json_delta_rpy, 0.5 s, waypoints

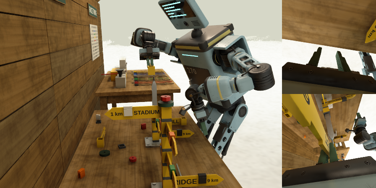R 492 107 412, 21 55 -81, -93 37 1, 5. L 325 365 112, -24 11 -96, -43 -90 0, 44. Base. Camera 1103 1367 610, -39 -89 -23, -91 41 -4

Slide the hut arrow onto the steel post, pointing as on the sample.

{"right": {"position": {"x": -8.1, "y": 7.1, "z": -146.4}, "rotation": {"roll": -1.4, "pitch": 0.1, "yaw": 0.1}, "grip": 0.00}, "left": {"position": {"x": -0.1, "y": 0.1, "z": 0.0}}, "base": {"forward": 0.0, "left": 0.2, "turn_left": 0.0}}
